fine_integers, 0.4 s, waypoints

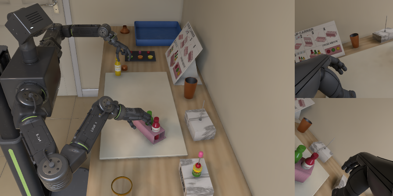R 502 -191 219, 35 4 -94, 92 18 35, 47, tips 12 9 105, 17 69 105, 4 69 105, -11 70 102, -23 72 92. L 441 409 189, 6 -41 -91, -99 -16 0, 48, tips 12 -9 104, 20 -69 105, 5 -70 105, -9 -33 56, -18 -33 50. Base. Camera 429 -1020 1009, 9 78 -61, 100 -9 3
50185,-19091,21949,18253,22064,3737,4743,1247,916,10454,1736,6919,10546,371,6919,10506,-1053,6965,10191,-2267,7183,9184,44102,40928,18929,21555,-18325,4599,4776,1244,-902,10438,2026,-6921,10527,523,-6955,10545,-857,-3339,5577,-1832,-3278,5009,0,0,0

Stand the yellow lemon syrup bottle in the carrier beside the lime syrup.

50188,-19069,21952,18256,22058,3733,4733,1252,909,10454,1733,6938,10546,374,6926,10503,-1050,6983,10192,-2270,7199,9180,40827,52785,18960,22392,-17879,4426,4786,1251,-940,10438,2024,-6936,10527,520,-6970,10548,-862,-3346,5505,-1813,-3272,5014,-2,-10,0
